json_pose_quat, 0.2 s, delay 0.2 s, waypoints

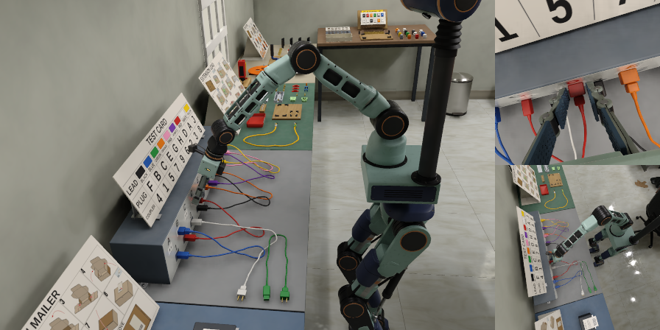R 687 115 124, 41 0 -91, 0 -100 0, 33. Base. Camera 260 1380 968, 16 -86 -48, -99 -15 -7
{"arm": {"position": [0.687, 0.115, 0.124], "rotation": [0.001, -0.977, 0.002, -0.212], "gripper": 0.033}, "base": [0.000, 0.000, 0.000]}

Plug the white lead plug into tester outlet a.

{"arm": {"position": [0.642, 0.149, 0.161], "rotation": [0.000, -0.977, 0.001, -0.212]}}
